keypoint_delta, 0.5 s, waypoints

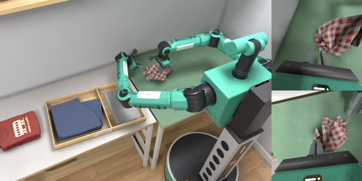R 211 1253 1244, 0 100 1, -45 -1 89, 3. L 69 1319 1356, 67 66 33, 36 11 -93, 27. Base. Camera 2166, 2 76 64, 100 -3 0

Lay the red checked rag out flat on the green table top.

R500500500498499503502499495 L507506502498499505501500496 B500500500
